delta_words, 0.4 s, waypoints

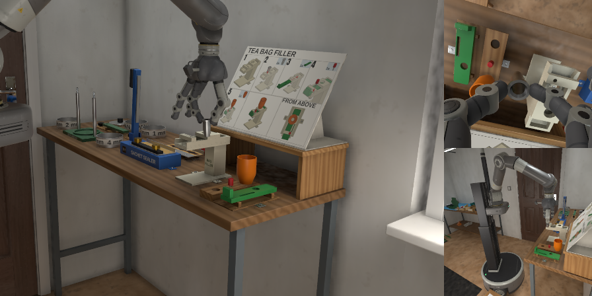R -34 254 1405, 0 100 -1, -79 0 62, 27, tips 0 -25 176, 30 98 176, 0 25 178, -30 98 176. Base. Camera 474, 1 24 97, 100 -3 0

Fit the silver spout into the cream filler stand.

R left 38 down 14 away 79 cw 11 close 14t500509496i500499500m500485496r500499500 B500500500
